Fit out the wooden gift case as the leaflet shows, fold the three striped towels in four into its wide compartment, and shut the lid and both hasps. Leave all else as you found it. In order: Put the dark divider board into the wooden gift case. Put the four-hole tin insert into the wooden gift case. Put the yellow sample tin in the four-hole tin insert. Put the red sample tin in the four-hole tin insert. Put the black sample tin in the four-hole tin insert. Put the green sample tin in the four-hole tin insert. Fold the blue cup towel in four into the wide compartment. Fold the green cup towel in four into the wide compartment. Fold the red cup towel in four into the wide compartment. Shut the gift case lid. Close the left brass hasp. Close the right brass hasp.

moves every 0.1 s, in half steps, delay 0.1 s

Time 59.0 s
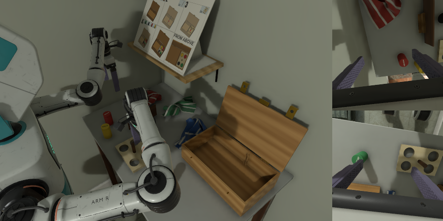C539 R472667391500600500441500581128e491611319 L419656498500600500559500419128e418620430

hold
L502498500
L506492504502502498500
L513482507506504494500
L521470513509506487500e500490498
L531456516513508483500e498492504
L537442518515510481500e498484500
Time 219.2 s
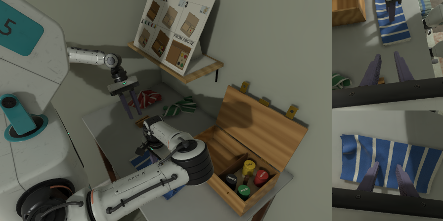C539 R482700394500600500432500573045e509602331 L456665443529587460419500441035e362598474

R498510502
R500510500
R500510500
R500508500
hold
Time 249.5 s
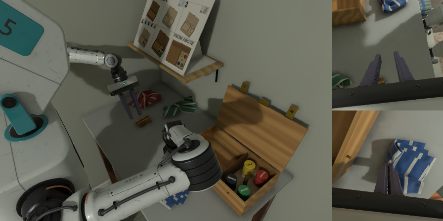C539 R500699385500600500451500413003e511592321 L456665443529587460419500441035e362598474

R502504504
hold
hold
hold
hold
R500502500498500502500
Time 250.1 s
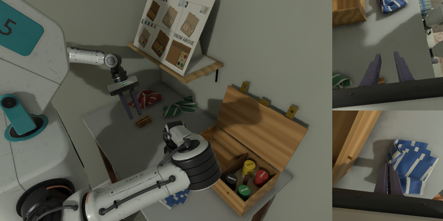C539 R501700386500600500451500413003e511593322 L456665443529587460419500441035e362598474

R500502500494500502500
R500502502490500505500
R500504502486500507500
R500504502485500509500
R502504502483502511500
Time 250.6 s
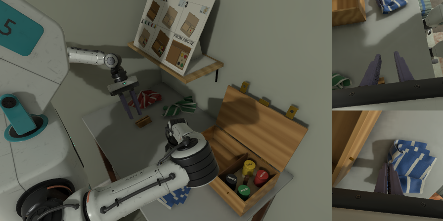C539 R501700386496600493451492413003e510595326 L456665443529587460419500441035e362598474

R502504502481502511500
R500504502481500511500
R500504502483500509500
R502504500486500507500
R500504500490500505500
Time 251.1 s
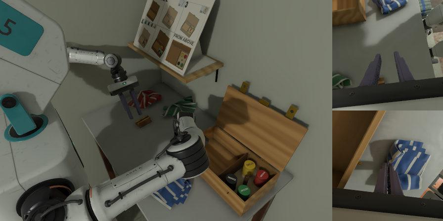C539 R501700387486596476453472417003e507602336 L456665443529587460419500441035e362598474

R500504500492500505500
R500504500
hold
hold
hold
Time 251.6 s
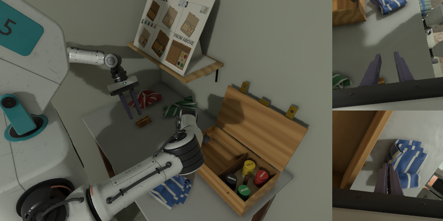C539 R501700387483594470454466418003e506605339 L456665443529587460419500441035e362598474

hold
hold
R502504500500500500519
hold
hold
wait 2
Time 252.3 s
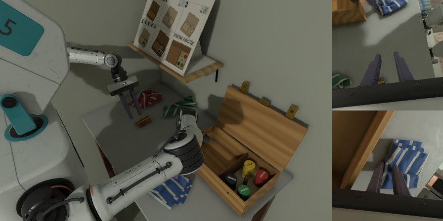C539 R501701387483594470454465418022e505605339 L456665443529587459419500441035e362598474

hold
R502498500
R502494502
R502488504502500498503
R502484506504500498514
R504480506506500496500
R504476504508500495500
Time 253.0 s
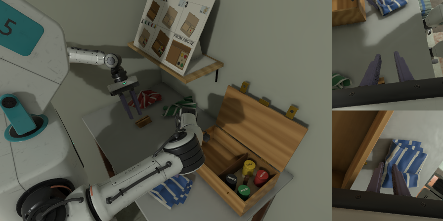C539 R502699387484594471454467418022e506604339 L456665443529587459419500441035e362598474

R502474502510498495500
R500474500510500493500
R500474498512500493500
R500474500512500493500
R500476500510500495500
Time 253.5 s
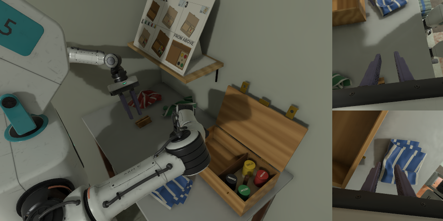C539 R502692388489598480452478415036e508596332 L456665443529587459419500441035e362598474

R498480500508500495500
R500486500508500497500
R500492498504500498500
R500496500
R498500500500500500500
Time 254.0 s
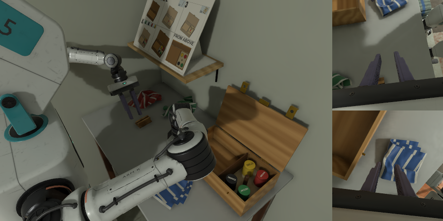C539 R502687388494599488452486414036e509591327 L456665443529587459419500441035e362598474

hold
R500500500
R500500500500500500504
R502500498 L504502496
R502500498502502500500 L509504487502498500500
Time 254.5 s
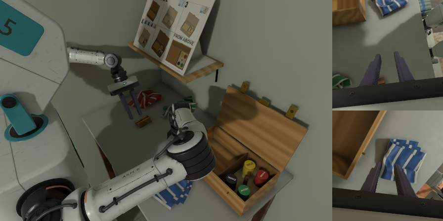C539 R502687388494599488452486413036e509591327 L456665443529587460419500441035e362598474

R504500496504502502500 L514508475504496502500
R505500492506502502500 L520510467504496504500e534482498
R507500491506504502500 L527514460504494506500e548474495
R509500491506504502500 L531516456506492506500e552480495
R509500489508504501500 L531516454508492505500e556484492
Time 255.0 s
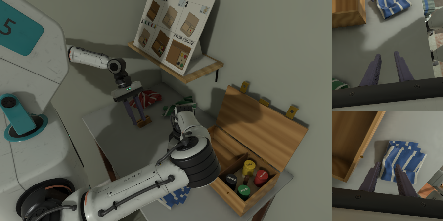C539 R503687386492599493450490414040e510590322 L462668434528589464422499438035e370595474

R507500489508504501500 L531516452506492506500e559480488
R509500489508504501500 L531516450506494506500e563478484
R509500489508504501500 L531516452506494506500e565478480
R509500489506504502500 L533516452506492504500e565480476
R507500489506504502500 L533516452506492504500e566482472
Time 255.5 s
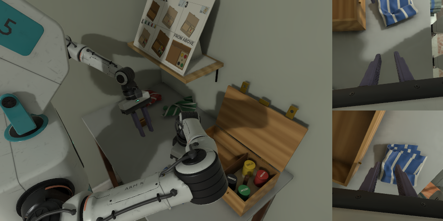C539 R506687383491600501446496416040e512591314 L471673421525593472426499433035e387589470

R507500491508504501500 L531516454506494506500
R509502491506504502500 L531518454506492506500
R509504491506504502500 L531522454506492504500
R506506494504504502500 L531526456506492506500
R506506494504504504500 L531528458506492506500e563498456
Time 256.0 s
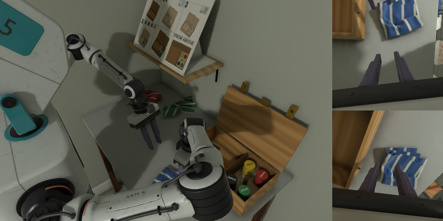C539 R508687381489599507443500418040e514591307 L480679408521596480431500427035e405585461

R506508494 L531530460504492506500e559500454
R506508496502502504500 L529532460504492506500
R504508496502504504500 L529532460504492506500
R504508496502504504500 L528528464504492504500
R504508496502502502500 L522522470504494504500
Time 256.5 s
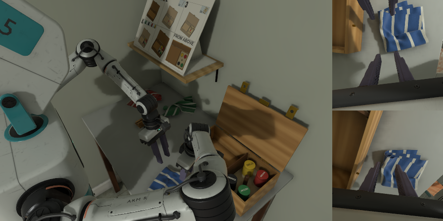C539 R510689379486598510441500420040e514594303 L488687397516598486437499422035e422587449

R504504498502502502500 L517516479504496502500
L511510485502498500500
R502500500
hold
L500500500
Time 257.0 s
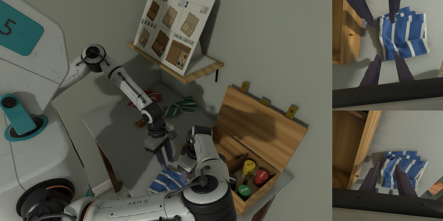C539 R510690379485598511440500420040e515595302 L492690393515598488439500420035e429590442

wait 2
R500504500 L500504500
R500508500 L500510500
R500514500 L500516500
R500520500 L500522500e508508493
R500526500 L500528500e509510491
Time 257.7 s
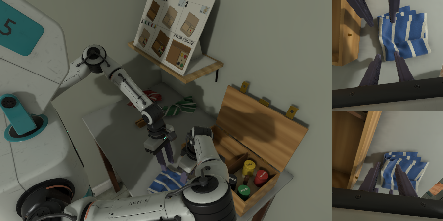C539 R510692379485598511440500420040e515596302 L492692393515598488439500420035e429591442

R500528500 L500530500
R500526500 L500530502500498500500
R498522500 L500526502
R500516500e500502506 L500518500
R502510500e500500502 L500510500
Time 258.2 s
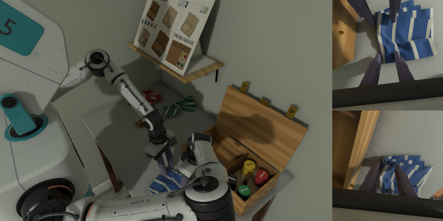C539 R510699379485598511440500420040e515599304 L492700393515598488440500420035e431595441

Re500500502 L500504500
R500502500
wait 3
L500502500
hold
R500502500
L500502500
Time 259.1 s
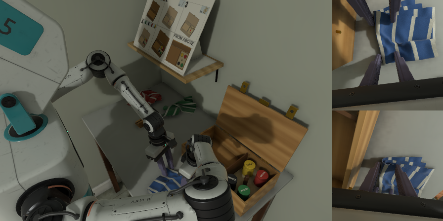C539 R510700379485598511440500420040e515599305 L492702393515598488440500420035e432596441

R500502500
R500502500
hold
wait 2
R498500500500500500494 L500502500500500500494
hold
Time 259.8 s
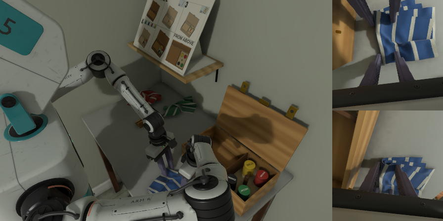C539 R510701379485598511440500420040e516599305 L492702393515598488440500420035e432596441

R500500500
hold
hold
hold
R500500500500500500493 L500502500500500500495
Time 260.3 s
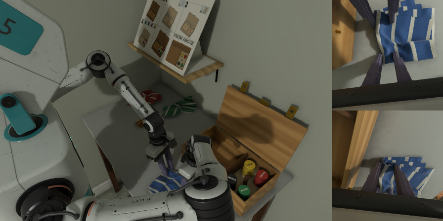C539 R510701379485598511440500420034e516599305 L492702393515598488440500420029e432596441

hold
hold
hold
R502500500500500500495 L502502502500500500495
hold
hold
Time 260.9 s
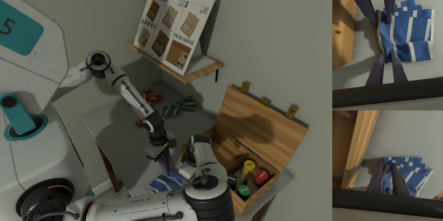C539 R510701379485598512440500420022e516599305 L492702393515598488440500420019e432596441

L500502500
R500500500500500500494 L500502500502500500495
hold
hold
hold
R500500500500500500494 L500502502500500500495
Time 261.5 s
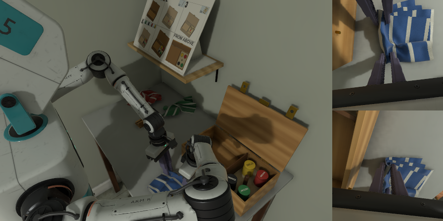C539 R510701379485598512440500420016e516599305 L492702393515598489440500420015e432596440

hold
hold
hold
R500502500500500500497 L500502500500500500497
hold
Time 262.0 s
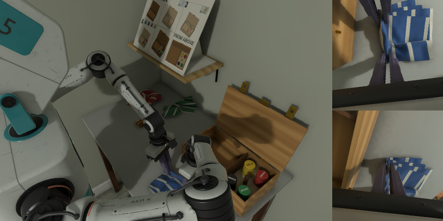C539 R510701379485598512440500420005e516599305 L492702393515598489440500420006e432596441

hold
R500500500
R500500500500500500495
hold
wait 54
R500494500 L500496498
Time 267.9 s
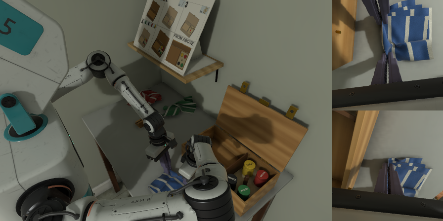C539 R510701379485598512440500420004e516599305 L492702393515598489440500420006e432596441

R500488498 L500488498500502500500
R500478496500502500500 L500476498
R498466496 L500466498500502500500
R498458494500504502500 L500456496500502500495
R497454492 L500450496500504500500e490472501
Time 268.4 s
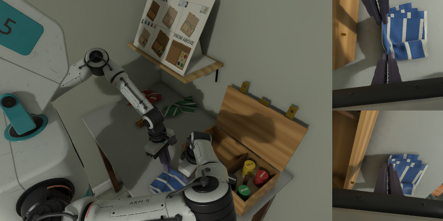C539 R510695378485598512439500421004e515597303 L491696392515598489439500421005e431593441

R497452490500504500500 L500448496500504500500e488470501
R499452490500506500500 L500450494500504500500e490474501
R499452490500506500500 L502450494500506500500e492480501
R501450488498506500500 L504450494500508500500e492482501
R501450488498508500500 L504450494500510502500e492482499
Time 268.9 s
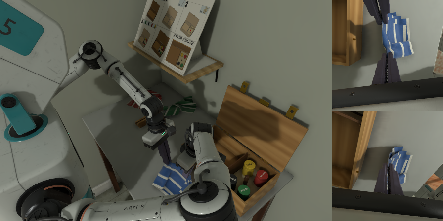C539 R510681375486598513435500424004e514591296 L492681391515598488435500424003e428586442

R501450488500510500500 L506450494500510502500e494484498
R503452488500510500500 L508452495500510500500e496488498
R505454490500510500500 L510452497500510500500e496486496
R507456491498512500500 L514454499500510500500e498490494
R512456495498512500500 L518456501500512500500e502494494
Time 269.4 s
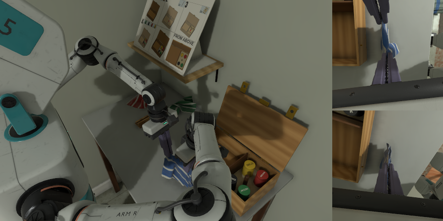C539 R510668372487598514428501431004e511585290 L494668389513598486428500431003e426582441

R518456499500512500500 L524458506500512500500e505498492
R520460501500512500500 L529460508500512500500e507500489
R520464501500512500500 L526466506500512500500e509502487
R516470501500510500500 L522472507500510500500e507500487
R512478501500508500500 L514480507500506500500
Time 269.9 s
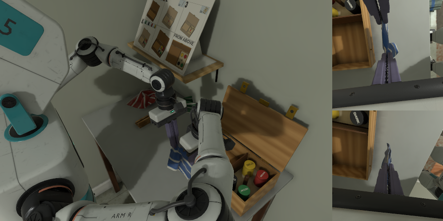C539 R515657372488598516421500439004e509581288 L501657391511598485421500439003e428581438

R508488501 L510486505500504500500
R504494500
hold
hold
hold
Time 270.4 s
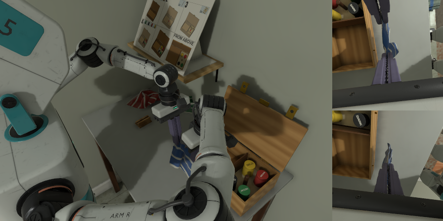C539 R516654372489598516419500441004e509580288 L503654392511598484419500441003e429582437

hold
hold
R502500500
hold
hold
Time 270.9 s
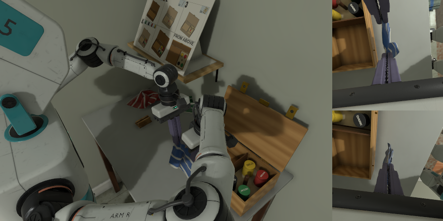C539 R517654372489598516419500441004e509580288 L503654392511598484419500441003e429582437

hold
hold
hold
hold
hold
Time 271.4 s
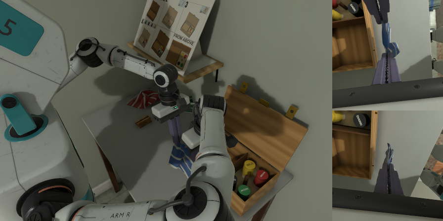C539 R517654372489598516419500441004e509580288 L503654392511598484419500441003e429582437

hold
hold
hold
hold
hold
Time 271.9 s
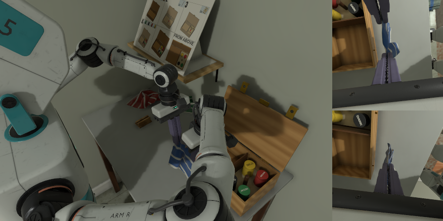C539 R517654372489598516419500441004e509580288 L503654392511598484419500441003e429582437

hold
hold
hold
hold
R504502502 L504502504502502500500
R508506505500502498500 L509504507502502498500
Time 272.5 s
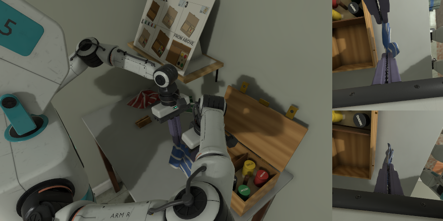C539 R517654372489598516419500441004e509580288 L503654392511598484419500441003e429582437

R517510511502502496500 L515508511502500498500
R523512515504500496500 L521512517504500496500
R529514518504500494500 L527514520506500494500
R534514522505500492500 L532514522505500492500
R536514524505502492500 L534514526505500492500
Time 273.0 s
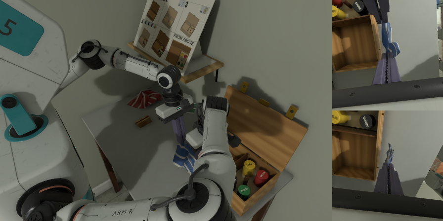C539 R521657376492598518419504441004e510581291 L507657395514598487419504442003e430584436

R538512526505502492500e503500518 L536512526505500492500
R538510526505500490500 L538510526507500491500
R538508524507500489500 L536508526507500489500
R538508524507500489500 L536508526507500489500e505504492
R538508526507502489500 L538508528507500489500e505502490
